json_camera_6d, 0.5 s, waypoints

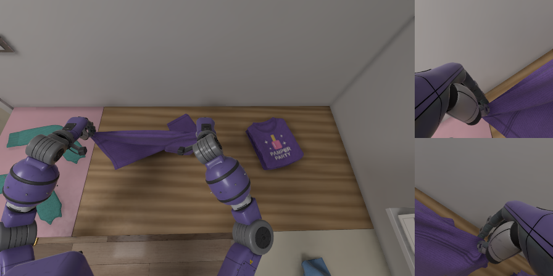R -21 -16 808, -3 26 96, -1 -96 26, 0, tips 18 49 120, 23 61 125, 4 56 123, -12 55 122. L -446 -17 794, -3 26 96, 1 96 -26, 0, tips 15 -47 121, 17 -61 126, 4 -55 125, -12 -51 122. Base. Camera 903, 3 -46 -89
{"right": {"position": [-0.021, -0.016, 0.808], "rotation": [-0.999, -0.003, -0.035, -0.006, -0.965, 0.263], "gripper": 0.000, "thumb": [0.018, 0.049, 0.120], "index": [0.023, 0.061, 0.125], "middle": [0.004, 0.056, 0.123], "ring": [-0.012, 0.055, 0.122]}, "left": {"position": [-0.446, -0.017, 0.794], "rotation": [0.999, -0.001, 0.032, 0.010, 0.965, -0.263], "gripper": 0.000, "thumb": [0.015, -0.047, 0.121], "index": [0.017, -0.061, 0.126], "middle": [0.004, -0.055, 0.125], "ring": [-0.012, -0.051, 0.122]}, "base": [0.000, 0.000, 0.000]}

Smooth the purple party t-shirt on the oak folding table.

{"right": {"position": [-0.021, 0.008, 0.813], "rotation": [-0.999, -0.002, -0.034, -0.006, -0.967, 0.256], "gripper": 0.000, "thumb": [0.019, 0.067, 0.110], "index": [0.020, 0.042, 0.118], "middle": [0.004, 0.050, 0.120], "ring": [-0.012, 0.055, 0.122]}, "left": {"position": [-0.446, 0.007, 0.800], "rotation": [1.000, -0.001, 0.031, 0.009, 0.968, -0.251], "gripper": 0.000, "thumb": [0.019, -0.070, 0.109], "index": [0.020, -0.036, 0.116], "middle": [0.004, -0.047, 0.121], "ring": [-0.012, -0.052, 0.122]}, "base": [0.000, 0.000, 0.000]}
